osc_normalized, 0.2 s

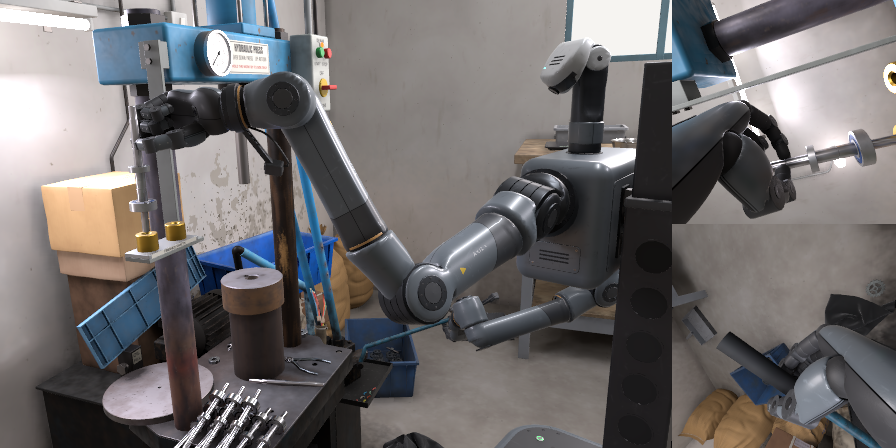R 431 -154 513, 79 -61 0, -12 -16 -98, 17, tips 17 30 124, 25 63 125, 6 64 125, -14 64 121. L 389 791 1106, 26 92 -30, -95 20 -22, 0, tips 17 -35 108, 25 -55 109, 6 -46 63, -14 -43 57. Base. Camera -315 1150 1168, 66 -71 -24, -74 -67 -4

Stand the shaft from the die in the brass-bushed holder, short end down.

[0.000, 0.000, 0.000, 0.000, 0.000, 0.000, 0.64, 0.000, 0.000, 0.000, 0.000, 0.000, 0.000, 0.000, 0.000, 0.000, 0.000, 0.000, 0.000, 0.002, 0.001, -0.027, 0.000, 0.000, 0.000, 1.00, 0.000, 0.000, 0.000, 0.000, 0.000, 0.000, 0.000, 0.000, 0.000, 0.000, 0.000, 0.000, 0.000, 0.000, 0.000]
